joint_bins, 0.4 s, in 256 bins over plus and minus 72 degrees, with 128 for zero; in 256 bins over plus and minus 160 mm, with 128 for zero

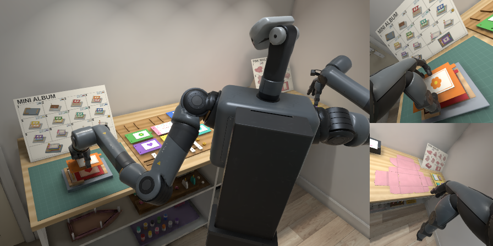R joints 27 79 -12 130 64 -82 50, 538 -282 338, 0 0 -100, 100 0 0, 96, tips 17 -13 122, 29 106 123, 6 107 125, -18 107 121. L joints -49 14 57 115 49 -61 2, 67 677 82, 1 -3 -100, -60 -80 2, 31, tips 17 -14 109, 27 -78 110, 6 -45 64, -14 -43 56. Torso joints 720. Base. Camera -700 115 847, 84 15 -52, 21 -97 7

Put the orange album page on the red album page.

128 128 128 128 128 128 128 255 128 128 128 128 128 128 128 128 128 128 128 128 128 128 128 127 128 128 128 42 128 128 128 128 128 128 128 128 128 128 128 128 128 128 128 128
